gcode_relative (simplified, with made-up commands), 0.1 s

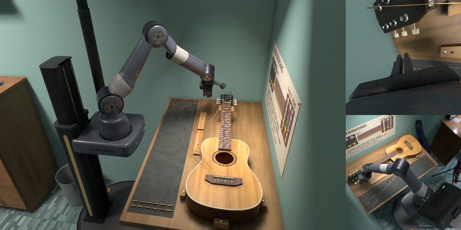R 491 366 97, 1 54 -84, 2 -84 -54, 7. Base. Camera 569 -975 816, -18 82 -54, 98 19 -4

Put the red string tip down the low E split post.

G91 G1 X-9.2 Y-3.4 Z-3.0 A1.2 B3.9 C-4.3 S8.7
